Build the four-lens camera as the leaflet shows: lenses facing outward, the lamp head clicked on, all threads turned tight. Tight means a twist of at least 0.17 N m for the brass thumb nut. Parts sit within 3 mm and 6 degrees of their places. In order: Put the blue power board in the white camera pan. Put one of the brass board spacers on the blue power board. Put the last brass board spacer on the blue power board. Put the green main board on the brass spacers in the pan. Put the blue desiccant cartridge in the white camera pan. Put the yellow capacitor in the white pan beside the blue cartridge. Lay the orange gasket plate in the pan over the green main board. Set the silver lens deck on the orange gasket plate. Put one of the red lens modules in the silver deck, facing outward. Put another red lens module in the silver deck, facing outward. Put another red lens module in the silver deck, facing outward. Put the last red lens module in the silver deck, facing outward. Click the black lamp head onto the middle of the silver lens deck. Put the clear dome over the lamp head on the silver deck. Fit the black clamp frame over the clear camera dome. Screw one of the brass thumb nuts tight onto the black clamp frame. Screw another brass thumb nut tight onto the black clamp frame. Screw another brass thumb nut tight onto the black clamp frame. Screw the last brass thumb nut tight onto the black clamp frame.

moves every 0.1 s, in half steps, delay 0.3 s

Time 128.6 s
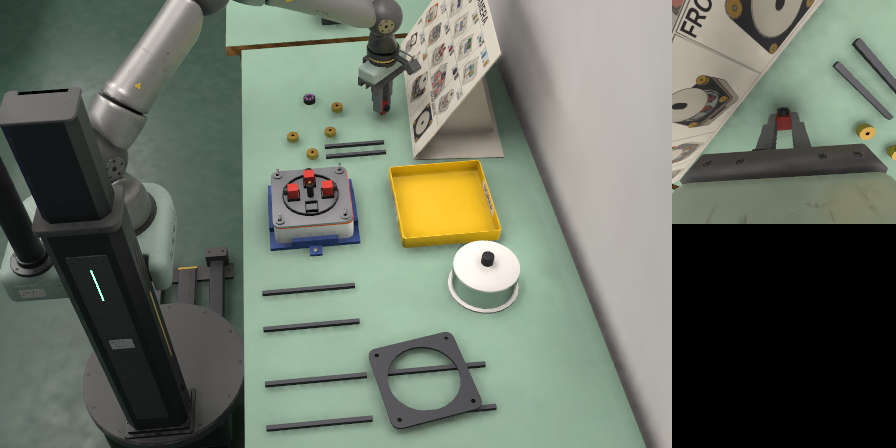C548 R519776589500600500433500426019e434692576

R465458421498518501500
R462468413498520501500e465456474
R459474413500522500500e464460472
R460478410500524500500e466462468
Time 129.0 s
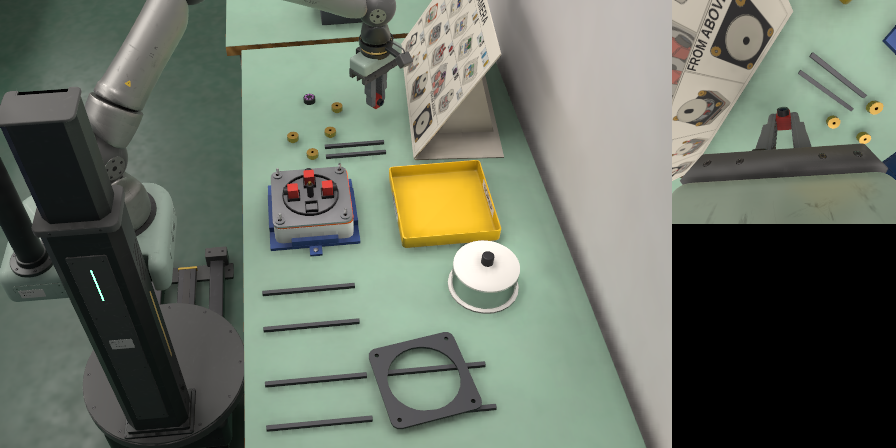C548 R514765578500600500426500432019e428684571

R458480409498526501500
R460480410498526501500
R460480410500526500500
R458480409500526500500
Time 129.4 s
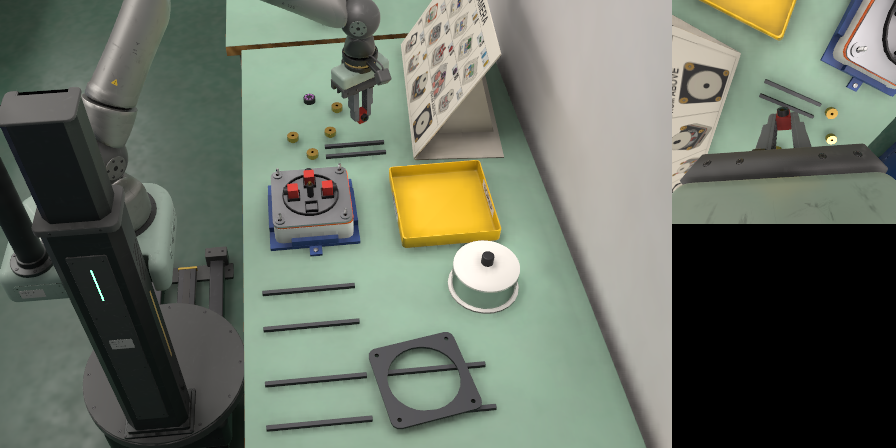C548 R506759558500600500416500446019e420674564

R460480410498526501500
R462480411498524501500
R460480410500524500500
R458480409500522500500
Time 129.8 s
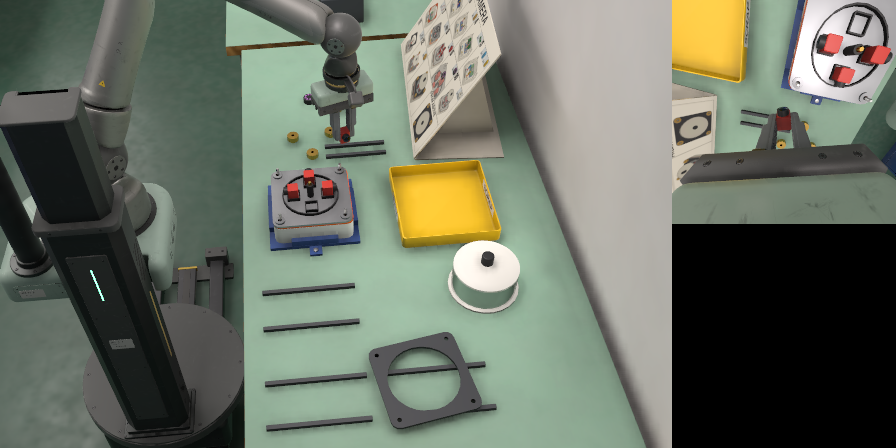C548 R496754536500600500406500466019e412665553

R460482410498520501500
R462494413498518501500
R467510423500514500500
R477532450500508500500
